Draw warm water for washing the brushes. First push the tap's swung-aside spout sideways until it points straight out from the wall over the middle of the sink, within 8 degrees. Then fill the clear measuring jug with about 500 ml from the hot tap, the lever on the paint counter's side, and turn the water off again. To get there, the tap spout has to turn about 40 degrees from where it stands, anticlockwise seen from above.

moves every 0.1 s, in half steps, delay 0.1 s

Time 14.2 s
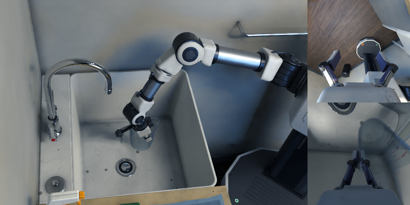C551 R526847482530594517462495592005e553735499 L672734329500600500419500559096e719670393

R469496466500462502500
R469498466500462502500
R469498466500462502500
R468498466500462502500
R468496468500462500500
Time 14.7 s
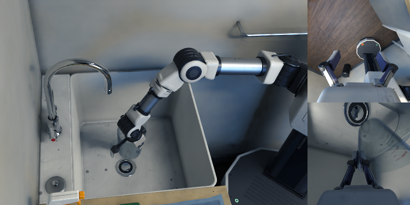C551 R518847472522594526433495574005e554738483 L672734330500600500419500559096e719670393

R468496470500464500500
R466496470500464502500
R464498471500462502500
R462498473500462502500
R462500473500464502500
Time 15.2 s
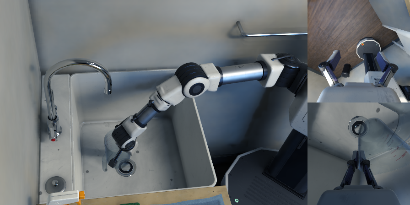C551 R508847464513594532412496547005e556745473 L672734330500600500419500559096e719670393

R464510473500474502500
R470522474500484504500
R483522485500492502500
R496514494
R502504500
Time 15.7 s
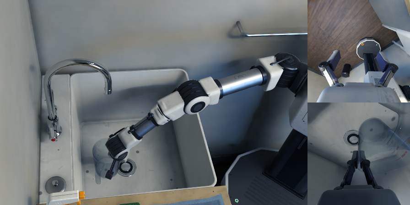C551 R499851458506594534404496528005e558758466 L672734330500600500419500559096e719670393

hold
R502496502500500502500
hold
R502496502500500502536
R504496502
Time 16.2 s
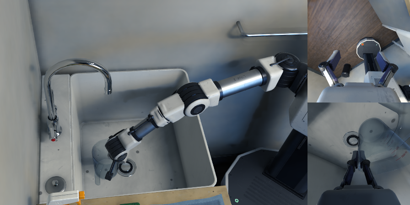C551 R499852458505594534404495528005e558759466 L672734330500600500419500559096e719670393

hold
hold
R504492500
R504470500
R502442500
